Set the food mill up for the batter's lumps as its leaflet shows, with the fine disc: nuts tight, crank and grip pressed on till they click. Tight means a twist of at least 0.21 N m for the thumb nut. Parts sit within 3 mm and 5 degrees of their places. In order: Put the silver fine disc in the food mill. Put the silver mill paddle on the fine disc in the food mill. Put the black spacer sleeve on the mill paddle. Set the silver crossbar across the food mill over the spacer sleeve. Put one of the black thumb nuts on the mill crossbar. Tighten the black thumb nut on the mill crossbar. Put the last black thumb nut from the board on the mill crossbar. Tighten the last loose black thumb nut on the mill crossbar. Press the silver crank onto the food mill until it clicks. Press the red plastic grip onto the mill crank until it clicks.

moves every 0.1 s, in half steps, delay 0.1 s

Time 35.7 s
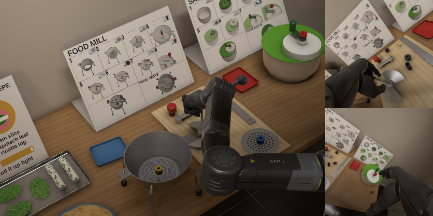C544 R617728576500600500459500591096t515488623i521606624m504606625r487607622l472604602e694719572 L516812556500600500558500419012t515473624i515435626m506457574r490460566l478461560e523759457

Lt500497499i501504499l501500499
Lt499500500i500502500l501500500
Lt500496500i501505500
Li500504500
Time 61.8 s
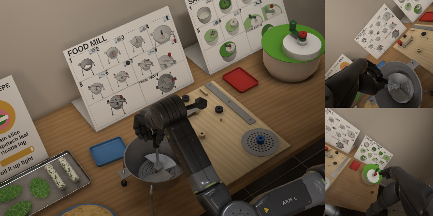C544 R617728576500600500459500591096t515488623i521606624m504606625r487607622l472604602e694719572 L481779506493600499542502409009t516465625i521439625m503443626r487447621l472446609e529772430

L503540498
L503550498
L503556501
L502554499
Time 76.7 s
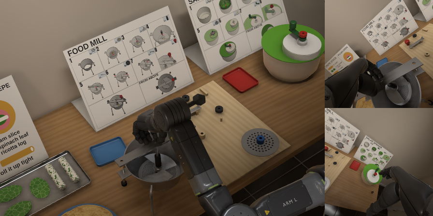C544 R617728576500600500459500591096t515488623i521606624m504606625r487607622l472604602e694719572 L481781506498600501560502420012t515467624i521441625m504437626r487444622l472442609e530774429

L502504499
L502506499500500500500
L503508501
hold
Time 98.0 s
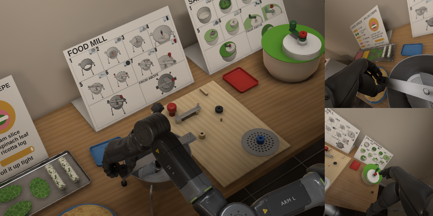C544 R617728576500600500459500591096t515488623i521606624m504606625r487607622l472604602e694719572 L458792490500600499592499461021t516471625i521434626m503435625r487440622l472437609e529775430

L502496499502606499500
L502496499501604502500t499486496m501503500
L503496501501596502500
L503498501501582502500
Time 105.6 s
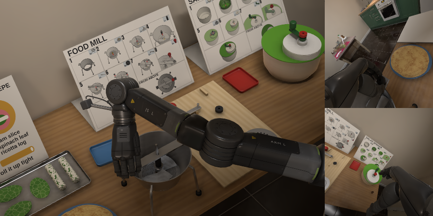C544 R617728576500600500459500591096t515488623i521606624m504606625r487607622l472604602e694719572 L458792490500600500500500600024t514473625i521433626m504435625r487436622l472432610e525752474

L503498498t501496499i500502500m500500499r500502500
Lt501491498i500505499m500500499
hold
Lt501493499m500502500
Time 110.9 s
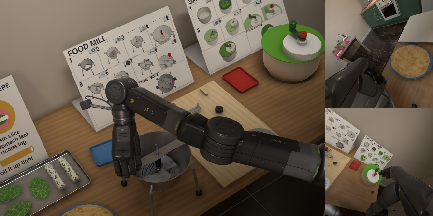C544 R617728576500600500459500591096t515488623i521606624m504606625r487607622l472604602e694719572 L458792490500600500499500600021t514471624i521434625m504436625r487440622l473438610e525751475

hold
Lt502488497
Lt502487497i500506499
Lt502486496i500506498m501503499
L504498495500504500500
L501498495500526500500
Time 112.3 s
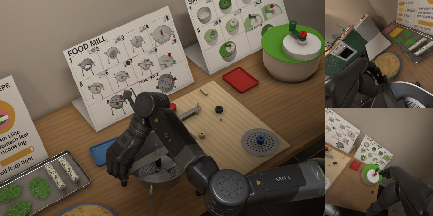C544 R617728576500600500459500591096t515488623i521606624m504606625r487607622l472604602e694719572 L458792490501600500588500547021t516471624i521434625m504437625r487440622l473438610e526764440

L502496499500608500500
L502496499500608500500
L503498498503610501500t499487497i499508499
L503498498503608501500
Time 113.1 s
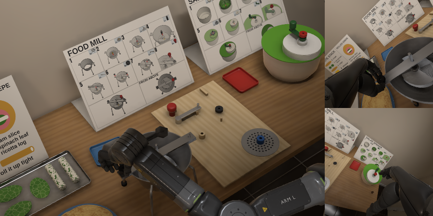C544 R617728576500600500459500591096t515488623i521606624m504606625r487607622l472604602e694719572 L458792489500600499546499411020t516469624i521433626m504435625r487440622l473438610e528772432

L503496498500572500500t500492498i499506499m500503499
L504496500501546502500t501497500i500502500m500501500
L504496500501514502500t501500500i500499500m500499500l500499500
L505498497500476500500t501501500i500498500r500498500l500498500
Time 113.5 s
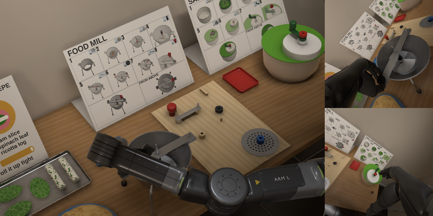C544 R617728576500600500459500591096t515488623i521606624m504606625r487607622l472604602e694719572 L458792490500600500497500400021t515471625i521433626m504435625r487440622l473438610e525761444

L505498497500442500500t500501500i500498500m500498500r500497500l500497500
L503498498500424500500t500502500i500498500m500498500r500496500l500497500
L504496500500412500500t500506500i500496500m500496500r500494500l500494500
L503496501500402500500t500505500r500492500l500492500
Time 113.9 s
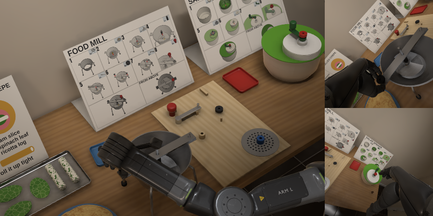C544 R617728576500600500459500591096t515488623i521606624m504606625r487607622l472604602e694719572 L458792489500600499531499405026t515472625i521430626m504433625r487437622l473435610e528769434

L503496501501398502500i500499500
L504496502501396502500i500502500
L504496502500396500500
L501496502500396500500
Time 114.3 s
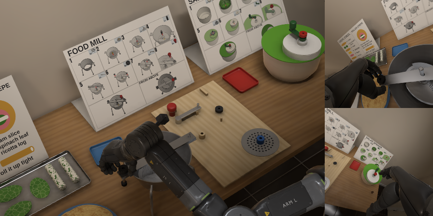C544 R617728576500600500459500591096t515488623i521606624m504606625r487607622l472604602e694719572 L458792489500600500587500451033t515477625i521428626m504429625r487429622l473427610e530775428

L501498502500396500500
L501498502500394500500
L503498501500396500500
Re497500499 L502498499499398498500e480446580
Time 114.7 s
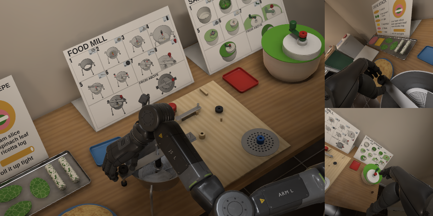C544 R617728576500600500459500591096t515488623i521606624m504606625r487607622l472604602e694719572 L458792489500600501596500527032t515477625i521429626m504429625r487429622l473427610e527769435

L502498499499396498500
L502492499498398501500
L504500500499404498500e494456606
L504500500499412498500t500497500i500503500m500502500r500503499e507450608
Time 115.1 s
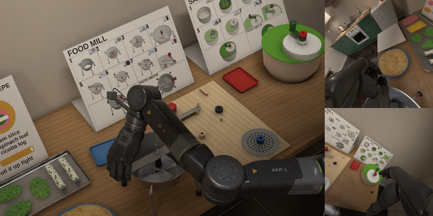C544 R617728576500600500459500591096t515488623i521606624m504606625r487607622l472604602e694719572 L458792489500600500550500586032t515477625i521429626m504429625r487429622l473427610e523759454

L503492498500432500500t500493500i500506500m500505500r500506499l500504499
L503490498499462503500i500506500r500506500e507484559
L504498495500480500500t500497500i500507500m500505500r500505500l500505500e506490536
L502496496500492500500t500499499i500502499m500505500r500505500l500505500
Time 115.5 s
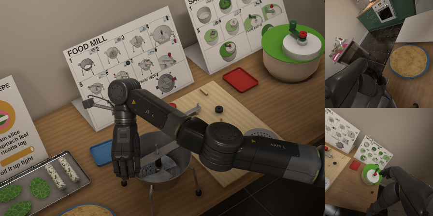C544 R617728576500600500459500591096t515488623i521606624m504606625r487607622l472604602e694719572 L458792490500600500504500600025t515473625i521434626m504433625r487434621l473430609e525751472

L503498498500498500500m500505500r500505500l500505500
Lm500505500r500505500l500505500
Lm500505500r500505500l500505500
Lt501493499i500502500m500501500r500502500
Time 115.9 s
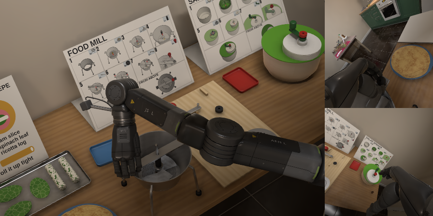C544 R617728576500600500459500591096t515488623i521606624m504606625r487607622l472604602e694719572 L458792490500600500500500600023t514475625i521436625m504438626r487439622l473435609e525751474

Lt501488497i499504499m501501498
Li499505499
Lt501488498m500503499r500501500l500501500
L502496499i500506499m500504499
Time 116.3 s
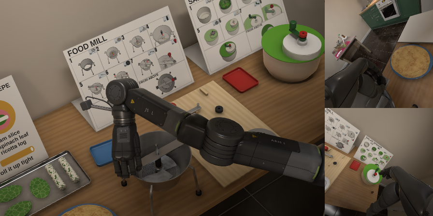C544 R617728576500600500459500591096t515488623i521606624m504606625r487607622l472604602e694719572 L458792490500600500500500600021t514473624i521436625m504438625r487442622l473440609e525751474

hold
Lt502489497
Lt502488497i500507498m500505498
Lt502486496i500508497
L502498499500510500500
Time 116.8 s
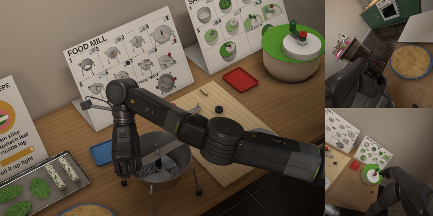C544 R617728576500600500459500591096t515488623i521606624m504606625r487607622l472604602e694719572 L458792490500600500500500600020t514473625i521436626m504438626r487443622l473441609e525751475

L503498498500538500500
L503498498501562502500i499508498
L503498498501580502500
L502498499500592500500e497548399
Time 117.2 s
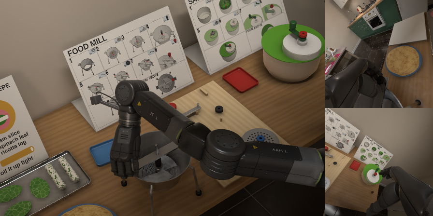C544 R617728576500600500459500591096t515488623i521606624m504606625r487607622l472604602e694719572 L458792490500600500531500595020t515472624i521436625m503439625r487443622l473441609e524750463

L502498499500602500500
L502498499500604500500
L503498501500606500500
L504498500500606500500
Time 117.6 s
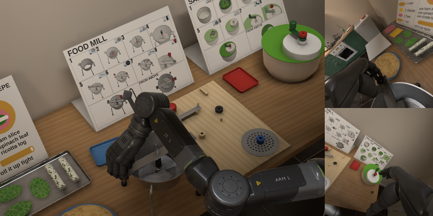C544 R617728576500600500459500591096t515488623i521606624m504606625r487607622l472604602e694719572 L458792490500600500588500547020t515472624i521436625m503439625r487443622l473441609e525762442

L504498500502606499500
L504498500502606499500
L504498500500606500500t500488497i500510497
L504498500500606500500
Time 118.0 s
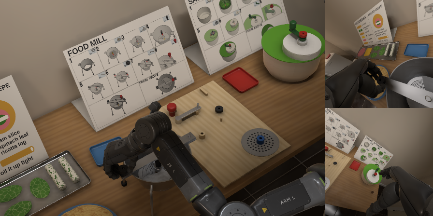C544 R617728576500600500459500591096t515488623i521606624m504606625r487607622l472604602e694719572 L458792490500600499595500470020t515471624i521435626m503439625r487443622l473441609e529774430

L504498500502604499500
L504498500502606499500
L504498500502602499500
L503498498499592498500
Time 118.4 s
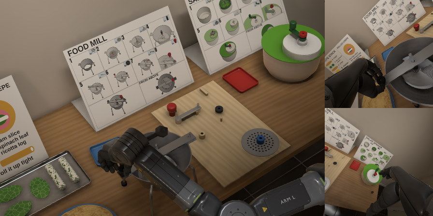C544 R617728576500600500459500591096t515488623i521606624m504606625r487607622l472604602e694719572 L458792490500600500547500412020t514472624i522435625m503439625r487443622l473441609e529773430

L503498498499582498500t500490498i499508498
L506496499500556500500t500496499i500503499m500502499
Lt500501500i500499500m500499500
L505498497500482500500r500499500l500499500
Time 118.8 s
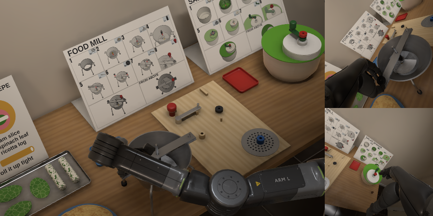C544 R617728576500600500459500591096t515488623i521606624m504606625r487607622l472604602e694719572 L458792490499600500499500400021t514472624i522435625m503438625r487443622l473441609e525762443

L505498497499444498500t500501500i500498500m500498500r500497500l500497500
L503496498500422500500t500502500i500498500m500498500r500496500l500496500
L503496498501410502500t500504500i500496500m500496500r500494500l500494500
L503496501501402502500t501504500i500495500m501493499r500490500l500490500e518546464
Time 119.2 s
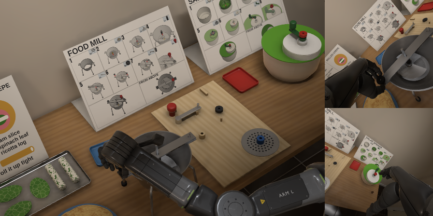C544 R617728576500600500459500591096t515488623i521606624m504606625r487607622l472604602e694719572 L458792490500600499540499409026t514474624i522432626m503435626r487440622l472437609e528769434

L503496501500396500500t501502500i499497500r500490500l500491500
L504496502502396499500i499500500m501497500
L503496501501396502500
L503498501501396502500m500501500
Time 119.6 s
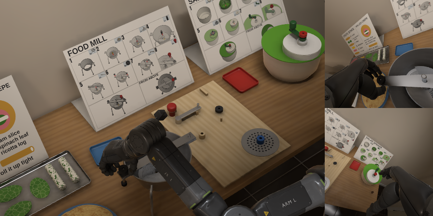C544 R617728576500600500459500591096t515488623i521606624m504606625r487607622l472604602e694719572 L458792490500600500592500462033t515477624i521429626m504429625r487429622l472428609e530776428

L501498502500396500500i500501500
L501498502499398498500
L501496502499396498500e480442571
L503496501500396500500
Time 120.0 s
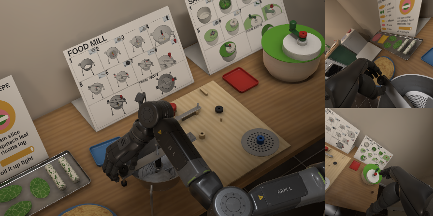C544 R617728576500600500459500591096t515488623i521606624m504606625r487607622l472604602e694719572 L458792490500600501593500537032t515477624i521430626m504429625r487429622l472427609e527769436

L503496498498398501500e487440590
L503500498499400498500
L502492499500404500500
L504498502499410498500t500498500i500503500m500502500r500502500l500502500e505462616
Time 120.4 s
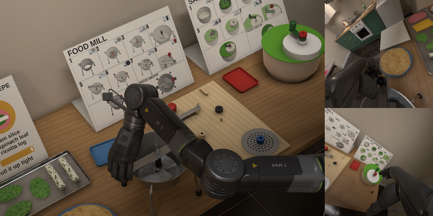C544 R617728576500600500459500591096t515488623i521606624m504606625r487607622l472604602e694719572 L458792490500600501543500590032t515477624i521430626m504429625r487429622l472427609e524757454

L504496500500434500500t500495500i500506500m500505500r500505500l500505500
L503490498499462503500i500506500l500505500e507482561
L504498495500482500500t500495500i500503500m500505500r500505500l500505500e505490535
L503496498500492500500t500501500i500500499m500505500r500505500l500505500
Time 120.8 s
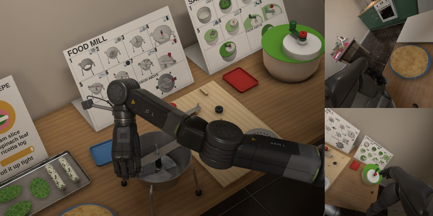C544 R617728576500600500459500591096t515488623i521606624m504606625r487607622l472604602e694719572 L458792490500600500502500600024t515474625i521434626m504434625r487433622l472432609e525752472

Lm500505500r500505500l500505500
Lm500505500r500505500l500505500
Lt501495499i500502500m500499500l500503500
Lt501490498i500504500m500500499
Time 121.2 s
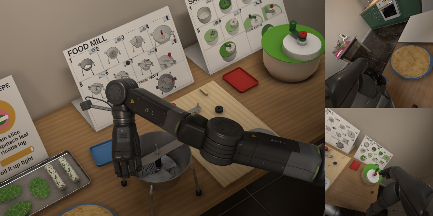C544 R617728576500600500459500591096t515488623i521606624m504606625r487607622l472604602e694719572 L458792490500600500499500600024t514475625i521434625m504438626r487440622l472438609e525751475

L502498499501504502500t501492499
L501498497501526502500t501494499m500502499
L502498496500554500500t501494499i500504499m500503499
L503498498500572500500t501493498i500505498
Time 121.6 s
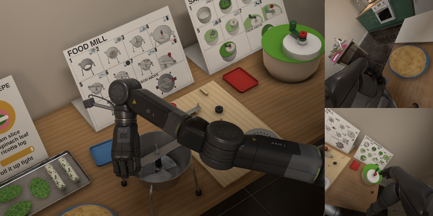C544 R617728576500600500459500591096t515488623i521606624m504606625r487607622l472604602e694719572 L458792490500600500512500599022t515473624i521435626m504437625r487441622l472439609e525751471

L503498498500586500500t500491498i500506498
L503498498500596500500t500489497e501556397
L503498498500602500500t500488497i499506499m501503499
L503498498500602500500t500488497i499507498
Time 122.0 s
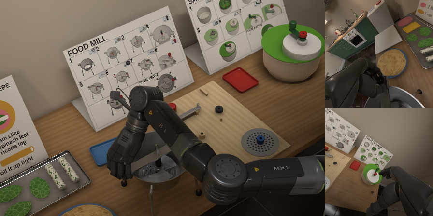C544 R617728576500600500459500591096t515488623i521606624m504606625r487607622l472604602e694719572 L458792490500600500571500570021t516472624i521435625m504438625r487441622l472439609e524757449

L503496498500604500500
L503498498502604499500t499489497i500508498m500503499
L503498498502604499500
L503496498500602500500
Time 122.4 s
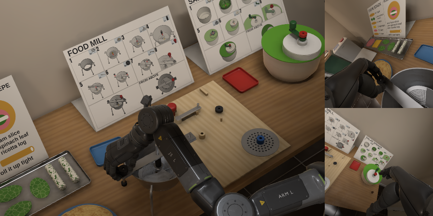C544 R617728576500600500459500591096t515488623i521606624m504606625r487607622l472604602e694719572 L458792490500600500600500500021t516472624i521434625m504437625r487441622l472439609e528771433

L503498498500602500500
L503498498502604499500
L503498498502604499500
L502498499502602499500
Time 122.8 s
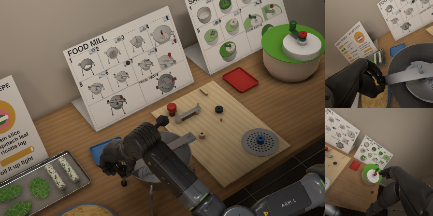C544 R617728576500600500459500591096t515488623i521606624m504606625r487607622l472604602e694719572 L458792490500600499572500430021t515471624i521434626m504437625r487441622l472439609e530776429

L503498498502596499500
L503496498501590497500t499490498
L503496498499566498500t500496499i500504499m500502499
L504496500500532500500t500501500i500501500m500501500
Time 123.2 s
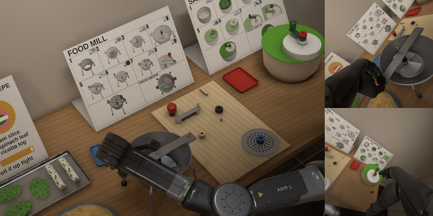C544 R617728576500600500459500591096t515488623i521606624m504606625r487607622l472604602e694719572 L458792490500600500511500401021t515471624i521434626m504437625r487441622l472439609e526766437

L503498498500488500500t500501500i500499500m500499500r500499500l500499500
L503498498500444500500t500501500i500498500m500498500r500498500l500498500
L505498497500418500500t500502500i500497500m500497500r500497500l500497500
L503496498502404499500t500503500i500497500m500497500r500496500l500496500
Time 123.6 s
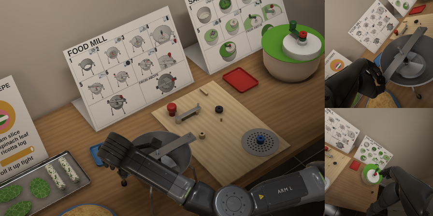C544 R617728576500600500459500591096t515488623i521606624m504606625r487607622l472604602e694719572 L458793490500600499530499405025t515473624i521432626m504435625r487439622l472438609e527768436

L503496501502400499500t500503500i500496500m500496500r500496500l500496500
L504496502500400500500m500498500
L504496502501400502500i499500500m500498500r500493500l500493500
L503496501501398502500t500501500
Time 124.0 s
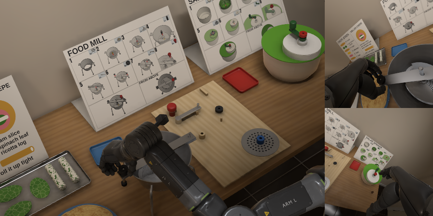C544 R617728576500600500459500591096t515488623i521606624m504606625r487607622l472604602e694719572 L458792489500600500586500449031t515476624i522428626m504431626r487435622l472433609e530775428

L501496502500396500500i500502500
L501498502499398498500
L501498502499400498500
L503498501500400500500e480452571
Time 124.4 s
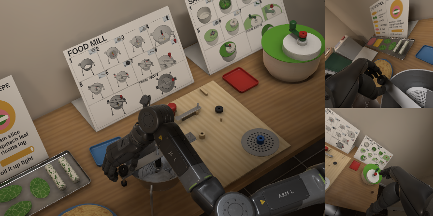C544 R617728576500600500459500591096t515488623i521606624m504606625r487607622l472604602e694719572 L458792490500600501598500522032t515476624i521430626m504430626r487429622l472428609e528771433

L503496501498398501500
L502496499497396499500e487448594
L504498500499400498500
L503496501500406500500e500454600
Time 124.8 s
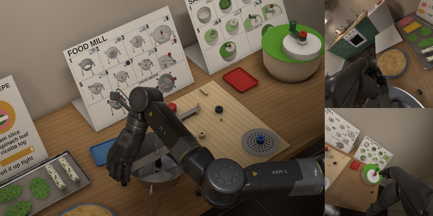C544 R617728576500600500459500591096t515488623i521606624m504606625r487607622l472604602e694719572 L458793490500600500556500583032t515477624i521430626m504430626r487429622l472428609e524761450

L504498500499416498500t500498500i500504500m500503500r500502500l500503500e506454606
L503490498500438500500t500495500i500506500m500506500r500505500l500505500e511466587
L503492498501464502500i500507500l500505500e506482560
L502496496500482500500t500496500i500507499m500506499r500505500l501505500
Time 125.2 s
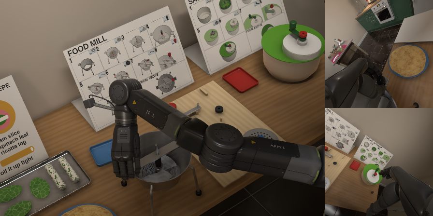C544 R617728576500600500459500591096t515488623i521606624m504606625r487607622l472604602e694719572 L458792490500600500505500600025t515474624i521434626m504434626r487432622l472431609e524752470

L503498498500492500500t500501500i500501499m500506500r500505500l501505500
Lm500505500r500505500l500505500
Lt501497499i499503499m500499500r500507500l500506500
Lt501491498i499507499m500500499
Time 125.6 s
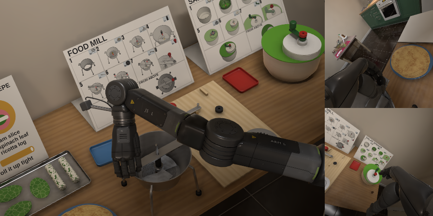C544 R617728576500600500459500591096t515488623i521606624m504606625r487607622l472604602e694719572 L458792490500600500499500600023t514475624i521435625m504439626r487439622l472437609e525751474

Lt501489498i499507499
L502496499500504500500m501502499
L503496498500526500500i500507498
L503498498500554500500i500508498m500503499
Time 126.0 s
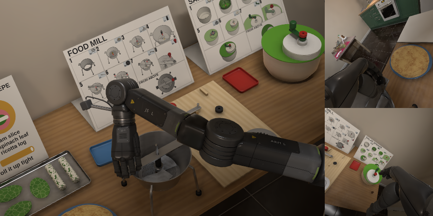C544 R617728576500600500459500591096t515488623i521606624m504606625r487607622l472604602e694719572 L458792490500600500503500600021t515472624i521435626m504437625r487443622l473441609e525751474

L503498498500574500500
L503498498500588500500t500490498
L503498501500596500500t500489497
L503498501500600500500t500488497i499508498
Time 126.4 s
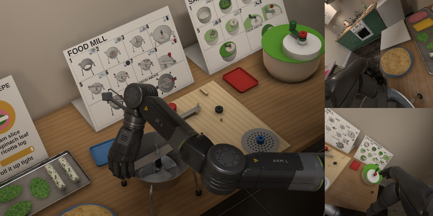C544 R617728576500600500459500591096t515488623i521606624m504606625r487607622l472604602e694719572 L458792490500600500557500582021t515473624i521436626m504438625r487443622l473441609e524754454

L503498501502604499500t500487497i499509498m501503499
L503498498502602499500t500488497i499509497
L503498498501602502500i500510497
L503498498501602502500t499489497
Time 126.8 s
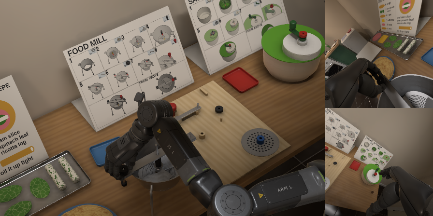C544 R617728576500600500459500591096t515488623i521606624m504606625r487607622l472604602e694719572 L458792490500600500598500519020t515472624i521436626m504438625r487443622l473441609e527767436

L504498500500602500500
L504498500500602500500
L503498498500604500500
L503498498499602498500
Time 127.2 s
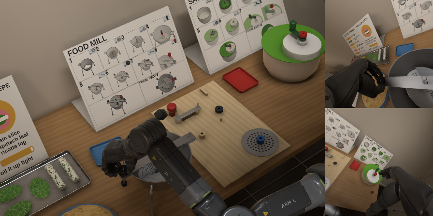C544 R617728576500600500459500591096t515488623i521606624m504606625r487607622l472604602e694719572 L458792490500600500584500445020t514472624i522436626m504437626r487443622l473441609e530777429

L503498498499600498500
L503498498502596499500
L503498498502590499500t500491498i499508498
L503498498500562500500t500496499i500503499m500501499
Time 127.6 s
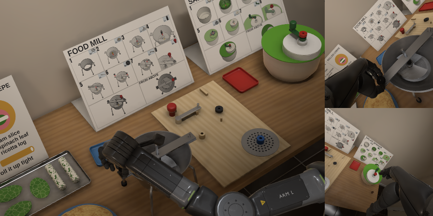C544 R617728576500600500459500591096t515488623i521606624m504606625r487607622l472604602e694719572 L458792490499600500526500403020t514472624i522436626m504437626r487443622l473441609e528770434

Lt500501500i500499500m500499500
L503498498499476498500t500501500i500499500r500499500l500499500
L503498498499436498500t500502500i500498500m500498500r500497500l500497500
L503498498500412500500t500502500i500498500m500498500r500496500l500496500
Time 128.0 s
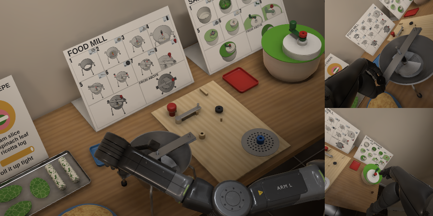C544 R617728576500600500459500591096t515488623i521606624m504606625r487607622l472604602e694719572 L458793490500600500521500402024t515473624i522434626m504436626r487443622l473441609e526766438

L503496498500402500500t500504500i500496500m500495500r500494500l500494500
L503494501501400502500t500503500i499495499m500494500r500491500l500491500
L504496502501400502500m500496500r500490500l500491500
L504496502502400499500i499499500l500493500
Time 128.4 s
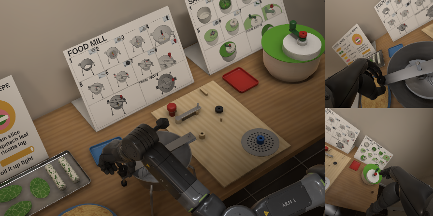C544 R617728576500600500459500591096t515488623i521606624m504606625r487607622l472604602e694719572 L458792490500600499580500440032t514477624i522429625m504430626r487434622l473432609e530775428

L501498502502398499500i500501500
L500498500500398500500
L500498500500400500500
L503496501500400500500
